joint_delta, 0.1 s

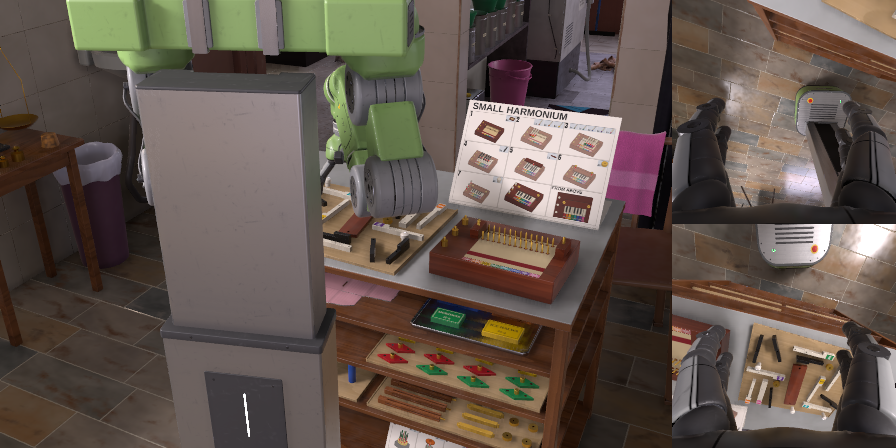R joints -23 -42 94 66 106 164 39, 384 -70 1010, 0 0 -100, 0 100 0, 126, tips 18 -74 147, 18 74 147, -18 74 147, -18 -74 147. L joints 26 -37 95 58 69 -158 133, 400 349 1011, 0 0 -100, 0 -100 0, 126, tips 18 74 147, 18 -74 147, -18 -74 147, -18 74 147. Torso joints 765. Base. Camera -1113 -396 1715, 87 21 -45, 22 -98 -4

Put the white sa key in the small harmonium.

R499495501505500500500500 L500494502504500500500500 B537547535
